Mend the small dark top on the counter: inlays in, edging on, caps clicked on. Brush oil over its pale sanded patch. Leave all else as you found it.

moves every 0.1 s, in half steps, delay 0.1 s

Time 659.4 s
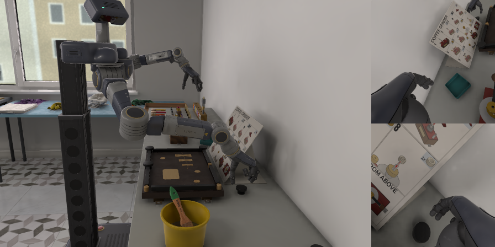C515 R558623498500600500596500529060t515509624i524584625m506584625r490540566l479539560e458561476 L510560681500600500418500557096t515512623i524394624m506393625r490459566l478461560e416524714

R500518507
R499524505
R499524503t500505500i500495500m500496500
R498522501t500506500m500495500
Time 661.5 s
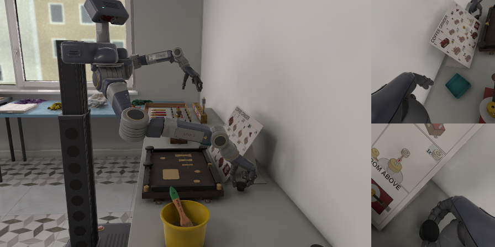C515 R555625498500600500598500519036t515520624i523571625m506571625r490540559l479539554e454560473 L511561681500600500418500557096t515512623i524394624m506393625r490459566l478461560e416524714

R443438473500566500500
R441442470500570500500
R440448468501574502500i499486497r499501499l500501499e474492487
R443466471503570501500e484498493
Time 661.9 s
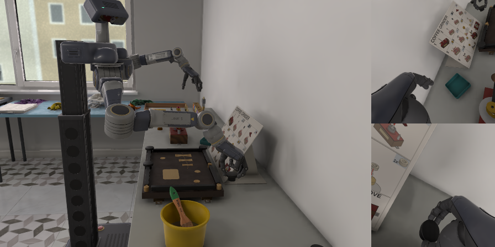C515 R545613493500600499597499476036t515520624i523571625m506571625r490541557l479540552e446558469 L510560681500600500418500557096t515512623i524394624m506393625r490459566l478461560e416524714

R451494476500560500500e491510501
R464518482501544502500m500486495r500502499l500501499
R482530492501522502500
R495528499
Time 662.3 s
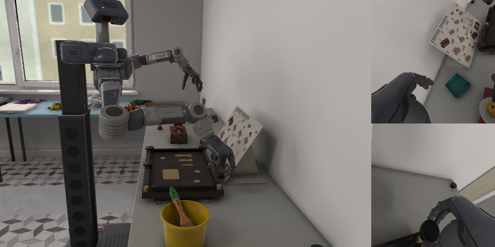C515 R534611487501600500576499436036t515520624i524571625m506571625r490543556l478542551e442561469 L510560681500600500418500557096t515512623i524394624m506393625r490459566l478461560e416524714

R498514501
hold
R497500499
hold
hold
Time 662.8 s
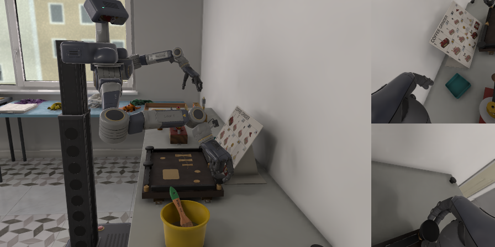C515 R534614487500600500576499435036t515520624i524571625m506571625r490543556l478542551e442562469 L510560681500600500418500557096t515512623i524394624m506393625r490459566l478461560e416524714

R496502498501500502500
R495506496
R497506495
R499506498
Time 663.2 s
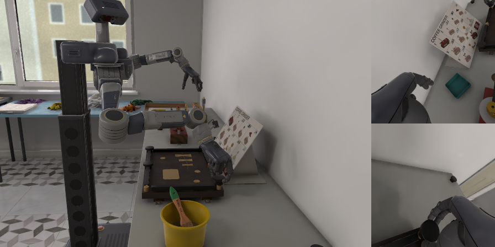C515 R534615487500600500576500435036t515520624i524571625m506571625r490543556l478542551e442562469 L510560681500600500418500557096t515512623i524394624m506393625r490459566l478461560e416524714

R497508499
R498508501
R497508499
R498508501
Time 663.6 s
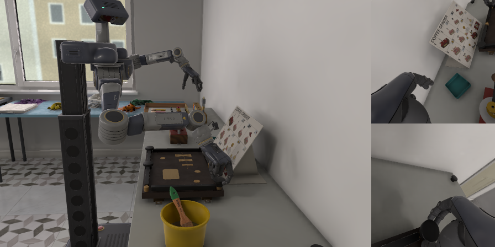C515 R534617486500600500576500435036t515520624i524571625m506571625r490543556l478542551e442563470 L510560681500600500418500557096t515512623i524394624m506393625r490459566l478461560e416524714

R497506499
hold
hold
hold
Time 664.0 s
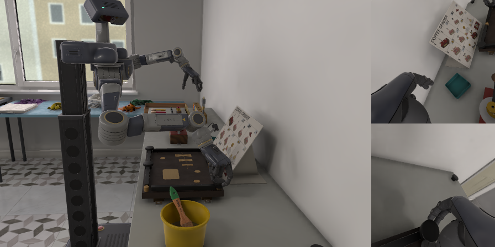C515 R534618486500600500576500435036t515520624i524571625m506571625r490543556l478542551e442564470 L510560681500600500418500557096t515512623i524394624m506393625r490459566l478461560e416524714

R498504501t502534489i498484495m499484494
R498510501t503538486i497481494m499481493
R497514499t503539486
R497516499e501502502
R495518499t504539485e504502502
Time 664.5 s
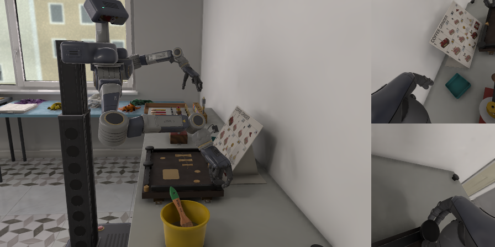C515 R534620487500600500576500435036t515520624i523571625m505571625r490543556l478542551e441564470 L510560681500600500418500557096t515512623i524394624m506393625r490459566l478461560e416523714

R495522499
hold
hold
R497510499t503532490i499485497m500484495
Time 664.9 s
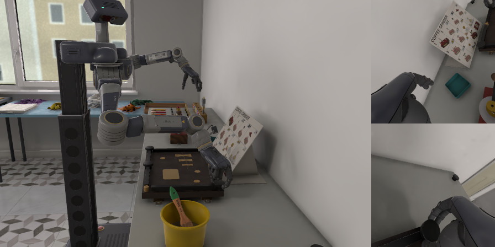C515 R534621487501600500576499435035t515521624i523571625m505571625r490543556l478542551e441564470 L510561682500600499418501557096t515512623i524394624m506393625r490459566l478461560e416524714

R497502499500500500500t501513498i500494499m500494499
R497502499t500499500i500501500m500501500
R497502499t500498500i499502500m500502500
Rt500498500i499503500m500503500
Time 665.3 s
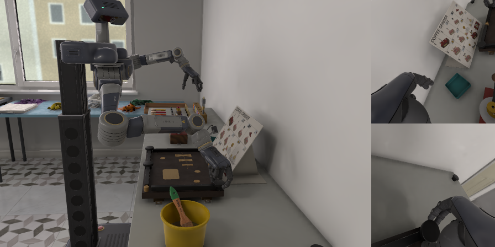C515 R534620487501600500576499435040t515518624i524573625m505573625r490543556l478542551e441564470 L511561681500600500418500557096t515512623i524394624m506393625r490459566l478461560e416524714

Rt500497500i500504500m500504500
Rt500493500i500508500m500507500r500499502l500499501
Rt500495500i500506500m501506500r500498506l501498505
Rt500498500i500503500m501503500r500498504l500498504
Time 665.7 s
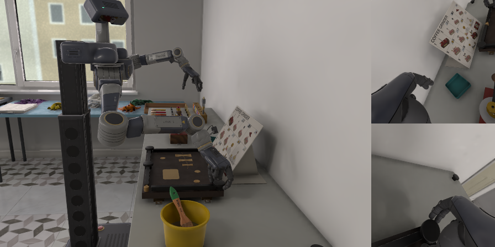C515 R534621487501600500576499435051t515513624i523579625m505579625r490543557l478541551e441565470 L510560681500600500418500557096t515512623i524394624m506393625r490459566l478461560e416524714

Rr500497504l501499506
Rr500498504l501499504
Rl501499504
Rr500500502l500500502
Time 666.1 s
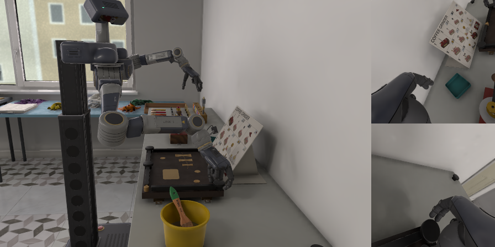C515 R534621487501600500576499435053t515513624i523581625m506580625r490539564l479539559e441565470 L510560681500600500418500557096t515512623i524394624m506393625r490459566l478461560e416524714

Rr500500502l500500501
Rr500501501
Rr500501501
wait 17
R498492501 L495510515500492500500t500494501i500505501m500503500
R498484501 L493524535500482500500t500483502i500514501m500511500
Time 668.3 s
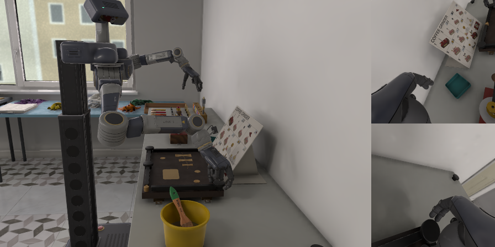C515 R534621487501600500576499435053t515513624i523581625m506580625r490540566l478539560e441564470 L510561681500600500418500557096t515512623i524394624m506394625r490459566l478461560e415524714

R497474502500494500500 L490542557500470500500t500483501i500514501m500512500
R495466503500486500500 L486558575500460500500t500487500i500512500m500512500e459518501
R493462504500476500500 L486568590500452500500t500495500i500504500m500512500e458514499
R492460507500470500500 L483574598500448500500t500497500i500504500m500505500e460518498
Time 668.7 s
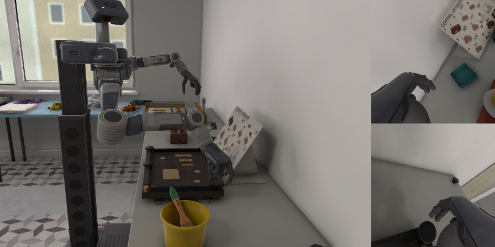C515 R533616487501600500579499439053t515513624i523581625m506580625r490540566l478539560e440562469 L509569693500600500408500538070t515494624i524410626m506406625r490459566l478461560e409527714

R493458509500464500500 L484576600502446499500i500504500m500505500e468518498
R492458510500458500500 L484576600502446499500t500495500i500501500m501500500e478518499
R492460510500458500500 L484576600502446499500t500499500i500502500m500502500e487516498
R492460510500458500500e482462485 L484576600502446499500t500501500i500501500e497516499
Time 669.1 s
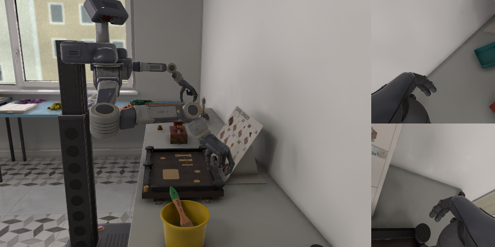C515 R532607489500600500593500463053t515513624i523581625m506580625r490540566l478539560e436556465 L506586715500600499400500499061t515490624i524415626m506414625r490459566l478461560e402531714

R490462511500456500500e483464487 L485576601502446499500e510518501
R492464510500458500500e485472490 L485576601500446500500t500501500m500501500e519522501
R493468509500462500500e490480494 L484576600500446500500e525528504
R494470506500468500500e492482495 L486574599503448501500e533532501
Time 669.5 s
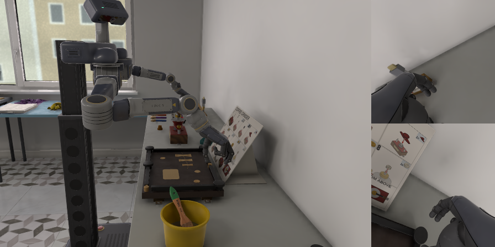C515 R530598492500600500600500497053t515513624i523581625m506580625r490540566l478539560e431547462 L502605740500600499411500454060t515491624i524415626m506415625r490459566l478461560e404537714

R491478505500474500500e495488496 L487568591503452501500e541534499
R493482504500478500500 L488560582502456499500e543532498
R497486502500484500500 L492544561502466499500
R496490500500490500500 L495528538501478502500
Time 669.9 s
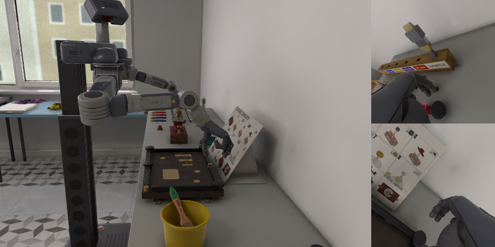C515 R529594493500600499599500515053t515513624i523581625m506580625r490540566l478539560e430545461 L500619757500600499430500429060t515491624i524415626m506415625r490459566l478461560e411542714

L497512518501488502500
R497498499502498499500 L499502505502496499500
hold
hold
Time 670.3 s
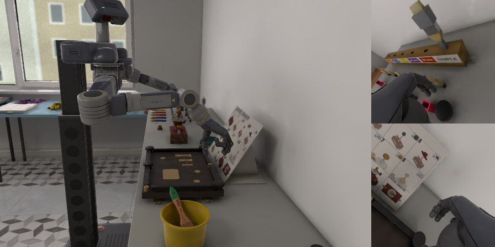C515 R529592493500600500598500520053t515513624i523581625m506580625r490540566l478539560e430545461 L499623763500600500438500422060t515491624i524415626m506415625r490459566l478461560e414545713

hold
hold
R499502498 L500498500
hold
L500498500
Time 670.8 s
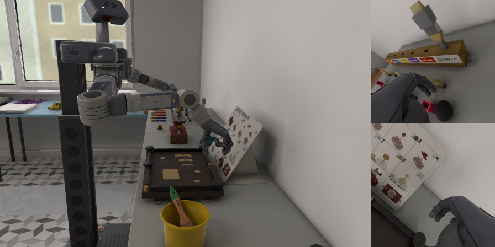C515 R529593493500600500598500520053t515513624i523581625m506580625r490540566l478539560e430546461 L500623763500600500437500422060t515491624i524415626m506415625r490459566l478461560e414545713

hold
hold
hold
L497508499
L496518498
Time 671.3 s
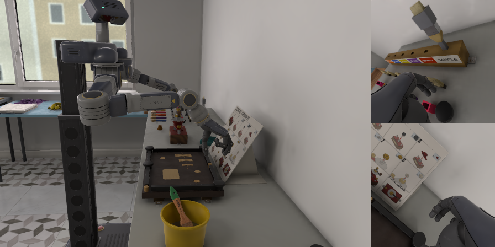C515 R529593493500600500598500520053t515513624i523581625m506580625r490540566l478539560e430546461 L500624763500600500437500422060t515491624i524415626m506415625r490459566l478461560e415546713

L498524497
L499524498t500496500i500504500m500504500
L499524498t500495500m500505500
L499520498t500495500i500505500m500505500
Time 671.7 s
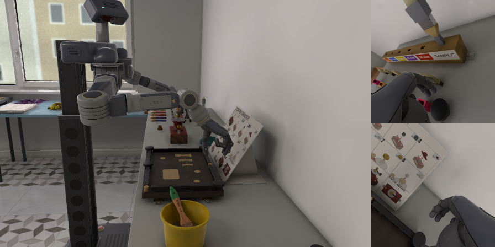C515 R529593493500600500598500520053t515513624i523581625m506580625r490540566l478539560e430546461 L500628763500600500437500422056t515489624i524418626m506417625r490459566l478461560e415548712

L499510498t500496500i500505500m500505500
L498502501t500496500i500505500m500505500
Lt500496500i500505500m500505500
Lt500496500i500505500m500505500
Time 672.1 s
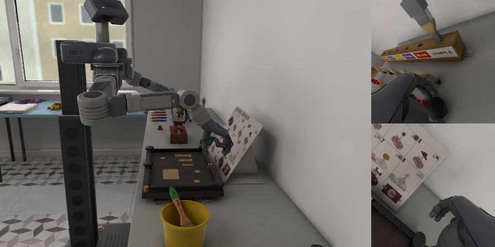C515 R529593493500600500598500520053t515513624i523581625m506580625r490540566l478539560e430546461 L500631763500600500437500422043t515483624i524424626m506425625r490459566l478461560e416550712

Lt500496500i500506500m500505500
Lt499500500i500506500m500505500
Lt500495499i500502499m500502499
Lt501483497i499506499m500506498r500500498l501500498
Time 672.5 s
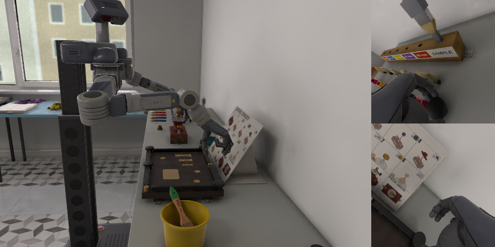C515 R529593493500600500598500520053t515513624i523581625m506580625r490540566l478539560e430546461 L500631763500600500437500422039t515483625i524429626m506429626r490459566l478461560e416550712

Lt503472493i499510497m500510496r500500497
Lt503471492i498513496m500513495r500500497l501500497
L498494497500502500500t503471492i498516496m500515495r500500497
L496478493500506500500r500500497l501500498
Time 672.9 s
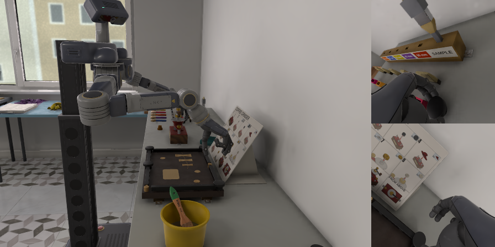C515 R529593493500600500598500520053t515513624i523581625m506580625r490540566l478539560e430546461 L500631762500600500437500422036t515480624i524429625m506429625r490459562l479461557e416550712

L494458485500512500500r500500497l500500498e479472508
L487440459500536500500i498514496r500500497l500500498e451462508
L479430429500560500500
L473426411500574500500r500499497l500499498
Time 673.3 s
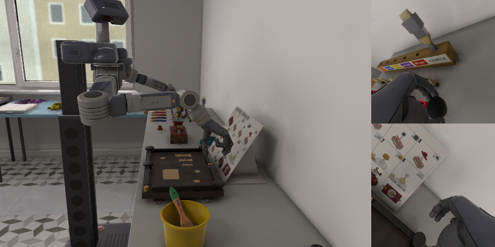C515 R529593493500600500598500520053t515513624i523581625m506580625r490540566l478539560e430546461 L498621756500600500423500436036t515480624i524429625m506429625r490460559l479461554e410545713

L473426402498582501500
L474428401498586501500
L474430401497586499500r499499499l500499498e463500492
L474430401497586499500e479494496
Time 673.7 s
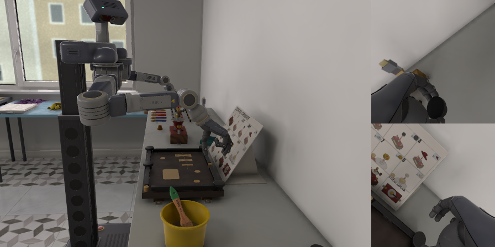C515 R529593493500600500598500520053t515513624i523581625m506580625r490540566l478539560e430546461 L492606735499600501400499491036t515480624i523429625m506429625r490459557l479460552e395543711

L473428400497586499500e492496498
L472430401498586501500r500499499l500499500e506488503
L472432401498586501500e516482507
L473430400498586501500e527478510
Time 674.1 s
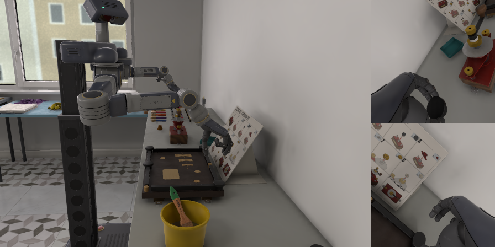C515 R529593493500600500598500520053t515513624i523581625m506580625r490540566l478539560e430546461 L486589711500600501419499559036t515480624i523429625m506429625r490457556l478458551e392540711

L473428400498586501500e537476511
L472430401498586501500e544474511
L472430401498586501500e555470511
L472430398497586502500e562470510
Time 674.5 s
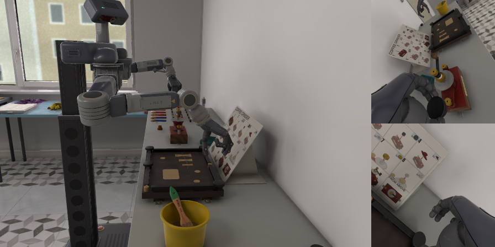C515 R529593493500600500598500520053t515513624i523581625m506580625r490540566l478539560e430546461 L481576693500600501463499593036t515480624i523429625m506429625r490457556l478458551e398535713

Re500496500 L471432396497584502500e571468507
L469440388498578501500e569472503
L467448380498568501500e573476499
L465462374498552501500e571480495
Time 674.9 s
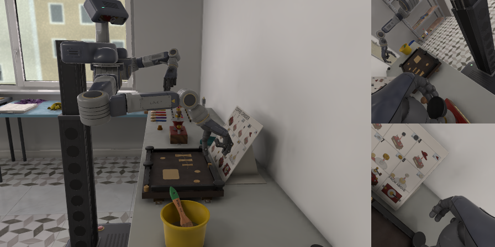C515 R529593493500600500598500520053t515513624i523581625m506580625r490540566l478539560e430546461 L473561666500600500528499596036t515480624i523429625m506429625r490457556l478458551e415527714

L463476371498538501500e571482491
L462488369498526501500e569478487
L462494369498516501500e573480482
L462496369498512501500e583476475
